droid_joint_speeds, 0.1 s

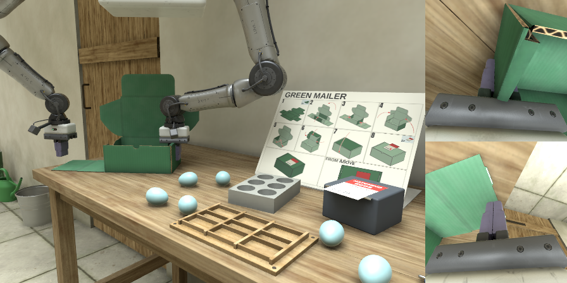R joints -23 62 -83 105 -25 -44 -57, -103 -354 48, 0 0 -100, -30 -95 0, 0. L joints 11 20 -116 102 1 -80 -75, -37 48 42, 0 1 -100, -16 -99 -1, 9. Torso joints 603. Base. Camera 1044 96 291, -98 7 -18, 8 100 0

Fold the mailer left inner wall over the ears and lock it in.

[0.10, -0.14, -0.05, -0.44, -0.09, 0.29, -0.21, 1.00, 0.00, -0.01, 0.00, -0.01, 0.00, 0.00, 0.00, 0.93, 0.001, 0.000, 0.000, 0.00]
